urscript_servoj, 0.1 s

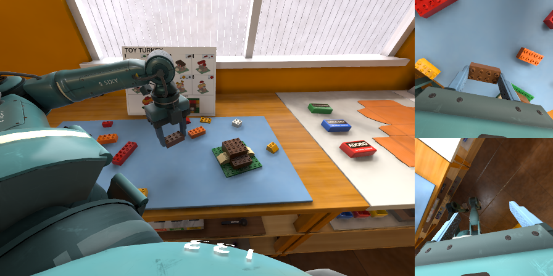R joints -9 130 33 104 -47 97 -149, 359 -319 300, 0 0 -100, 0 -100 0, 110. L joints 96 87 -86 127 -84 98 118, 323 363 96, 0 1 -100, 98 -22 0, 62. Torso joints 261. Base. Head 38 41. Camera 96 52 417, 59 46 -66, 61 -79 0
servoj([-0.1579, 2.2607, 0.5765, 1.8076, -0.8192, 1.6988, -2.5923]) # right
rq_move(0) # right
servoj([1.6802, 1.5259, -1.5050, 2.2190, -1.4655, 1.7140, 2.0513]) # left
rq_move(111) # left
set_torso([0.261])
set_base([0.000, 0.000, 0.0000])
set_head([0.6602, 0.7195])

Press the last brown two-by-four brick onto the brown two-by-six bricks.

servoj([-0.1577, 2.2582, 0.5752, 1.8100, -0.8203, 1.6972, -2.5919]) # right
servoj([1.7297, 1.3133, -1.5582, 2.1897, -1.4399, 1.6814, 2.1045]) # left
rq_move(134) # left
set_torso([0.262])
set_head([0.6589, 0.7194])
